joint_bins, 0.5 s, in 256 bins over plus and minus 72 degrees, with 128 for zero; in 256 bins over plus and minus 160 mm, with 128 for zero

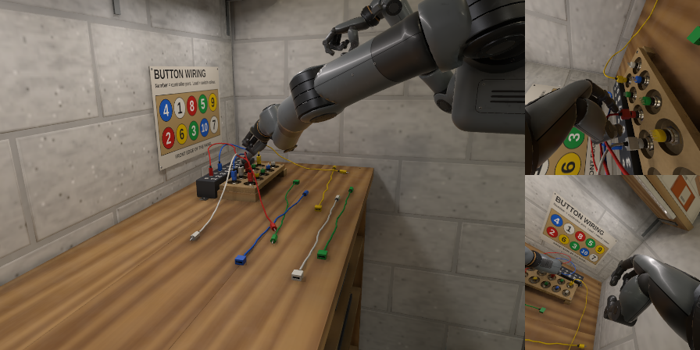R joints 18 54 19 135 52 -97 29, 511 -345 1268, 27 0 -96, 96 1 27, 8, tips 17 29 108, 25 64 109, 6 44 75, -13 40 67. L joints 69 10 -86 51 13 -24 31, 738 -140 960, 63 13 -76, -39 90 -18, 12, tips 17 -26 123, 25 -66 125, 6 -44 75, -13 -40 67. Torso joints 743. Base. Camera 73 851 1226, 50 -82 -27, -86 -52 -2

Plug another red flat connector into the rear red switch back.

128 128 128 128 128 128 128 23 128 128 128 128 128 128 128 128 128 128 128 128 126 125 128 122 125 131 129 34 128 128 128 128 128 128 128 128 128 128 128 128 128 128 128 128
